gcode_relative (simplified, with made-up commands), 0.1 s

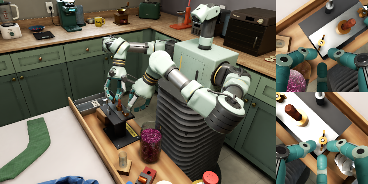R 490 -91 175, 33 33 -88, 28 -93 -24, 20, tips 0 -19 146, 15 9 145, -15 9 145. L 481 51 204, 33 -28 -90, -11 -96 25, 20, tips 0 20 147, 15 -9 146, -15 -9 146. Base. Camera 841 647 725, -46 -71 -54, -84 54 1

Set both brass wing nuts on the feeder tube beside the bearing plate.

T1 G91 G1 X0.0 Y0.0 Z0.0 A0.0 B0.0 C0.0 S23.3
T2 G91 G1 X2.0 Y-0.9 Z-5.3 A0.2 B-1.1 C-2.2 S24.0
